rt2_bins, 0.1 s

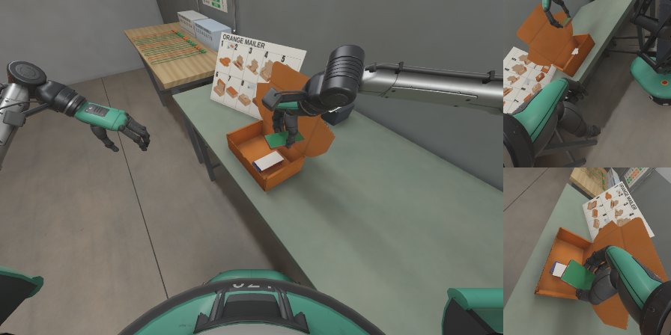R 461 -85 1027, 0 0 -100, 95 32 0, 44, tips 14 13 124, 21 72 126, 4 72 125, -13 72 122, -27 68 110. L 470 371 973, -1 -1 -100, -9 100 -1, 70, tips 14 -4 125, 21 -90 126, 4 -89 126, -13 -90 122, -27 -90 109. Base. Head 0 48. Camera 112 0 1338, 61 0 -79, 0 -100 0

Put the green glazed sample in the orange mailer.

0 137 135 110 128 128 141 177 128 128 128 128 128 128 128 128 128 128 128 128 128 128 128 128 128 128 128 128 128 68 128 128 128 128 128 128 128 128 128 128 128 128 128 128 128 128 128 128 128 128
